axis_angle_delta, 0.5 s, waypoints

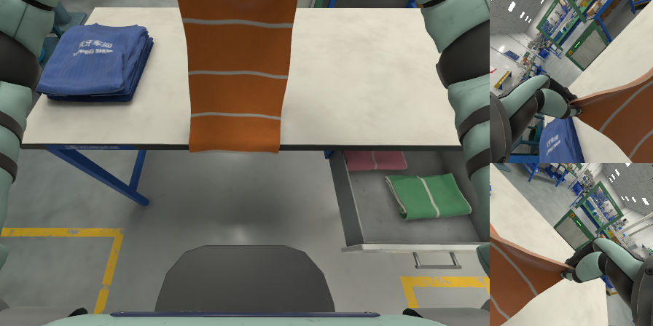R 658 -98 1125, 11 0 -99, 99 0 11, 0, tips 13 29 106, 19 41 105, 4 42 106. L 659 122 1125, 11 0 -99, -99 0 -11, 0, tips 13 -31 105, 20 -42 105, 3 -38 104. Base. Head 0 53. Camera 160 0 1298, 45 0 -89, 0 -100 0

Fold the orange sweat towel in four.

right position: 4.5 0.1 -3.2; rotation: 0.27 -0.96 0.00 1.9; thumb: 0.2 2.3 -0.9; index: -0.3 -1.3 -0.6; middle: 0.1 -0.7 -0.4
left position: 4.5 0.0 -3.2; rotation: 0.01 -1.00 0.01 1.8; thumb: 0.2 -2.2 -0.9; index: -0.4 1.4 -0.7; middle: 0.1 0.5 -0.3
base: 0.0 0.0 0.0
